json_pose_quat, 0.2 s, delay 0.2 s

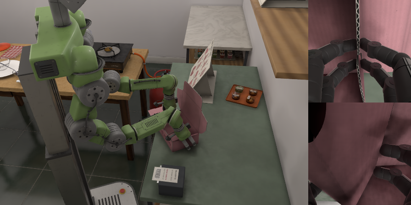R 527 -101 15, 40 7 -91, -10 99 3, 45, tips 18 -28 131, 18 33 130, -18 27 131, -18 -27 130. L 489 97 42, 0 0 -100, 0 100 0, 0, tips 18 5 145, 18 -9 140, -18 -7 146, -18 7 147. Base. Camera 81 -1069 1098, 21 77 -61, 96 -29 -4
{"right": {"position": [0.527, -0.101, 0.015], "rotation": [0.208, -0.048, 0.977, 0.027], "gripper": 0.045, "thumb": [0.018, -0.028, 0.131], "index": [0.018, 0.033, 0.130], "middle": [-0.018, 0.027, 0.131], "ring": [-0.018, -0.027, 0.130]}, "left": {"position": [0.489, 0.097, 0.042], "rotation": [0.002, 0.001, 1.000, 0.001], "gripper": 0.000, "thumb": [0.018, 0.005, 0.145], "index": [0.018, -0.009, 0.140], "middle": [-0.018, -0.007, 0.146], "ring": [-0.018, 0.007, 0.147]}, "base": [0.000, 0.000, 0.000]}

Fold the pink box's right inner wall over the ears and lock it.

{"right": {"position": [0.529, -0.104, 0.012], "rotation": [0.208, -0.049, 0.977, 0.023], "gripper": 0.037, "thumb": [0.018, -0.025, 0.130], "index": [0.018, 0.026, 0.129], "middle": [-0.018, 0.021, 0.129], "ring": [-0.018, -0.021, 0.129]}, "left": {"position": [0.489, 0.097, 0.039], "rotation": [0.000, 0.001, 1.000, 0.000], "thumb": [0.018, -0.008, 0.138], "index": [0.018, 0.005, 0.133], "middle": [-0.018, 0.006, 0.140], "ring": [-0.018, -0.005, 0.141]}}
